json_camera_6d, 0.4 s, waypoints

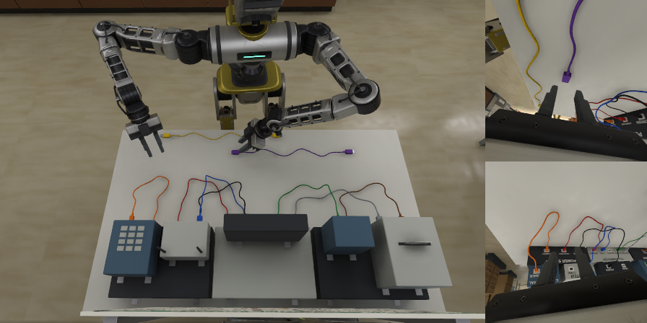R -308 -37 1013, 25 84 48, 91 -38 18, 33. L -4 -64 1144, -57 39 73, 1 89 -46, 33. Base. Camera 1864, -1 -44 -90
{"right": {"position": [-0.308, -0.037, 1.013], "rotation": [-0.330, -0.390, 0.859, 0.909, -0.375, 0.179], "gripper": 0.033}, "left": {"position": [-0.004, -0.064, 1.144], "rotation": [0.823, 0.256, 0.508, 0.011, 0.886, -0.463], "gripper": 0.033}, "base": [0.000, 0.000, 0.000]}

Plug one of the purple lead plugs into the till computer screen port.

{"right": {"position": [-0.308, -0.038, 1.012], "rotation": [-0.330, -0.389, 0.860, 0.909, -0.376, 0.179], "gripper": 0.033}, "left": {"position": [-0.021, -0.044, 1.188], "rotation": [0.826, 0.233, 0.513, 0.022, 0.897, -0.442], "gripper": 0.033}, "base": [0.000, 0.000, 0.000]}
